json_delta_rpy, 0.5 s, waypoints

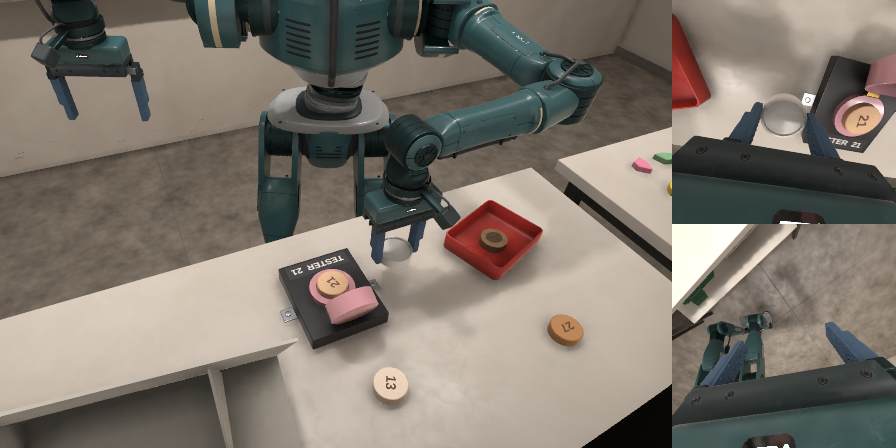R 296 -378 213, 0 0 -100, 0 -100 0, 110. L 471 104 66, 1 0 -100, 39 -92 0, 58. Base. Camera 1014 -24 633, -73 4 -68, 2 100 3

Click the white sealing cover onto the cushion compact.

{"right": {"position": {"x": 0.2, "y": -0.4, "z": -0.3}}, "left": {"position": {"x": 49.1, "y": -92.2, "z": 21.6}, "rotation": {"roll": 0.2, "pitch": -0.4, "yaw": 0.0}, "grip": 0.43}}
